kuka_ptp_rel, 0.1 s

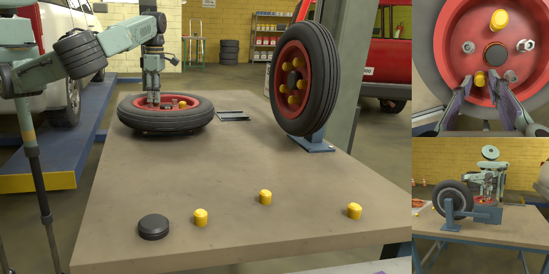R joints 34 105 -72 114 -69 100 85, 599 184 105, 0 0 -100, -1 -100 0, 33. Torso joints 618. Base. Camera 914 -836 357, -12 93 -35, 99 14 3

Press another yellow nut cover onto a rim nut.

PTP_REL {A1 0.25, A2 0.13, A3 1.19, A4 -1.74, A5 0.35, A6 1.63, A7 -1.42}
GRIP(38.2)
SET_torso({t1 0.9})
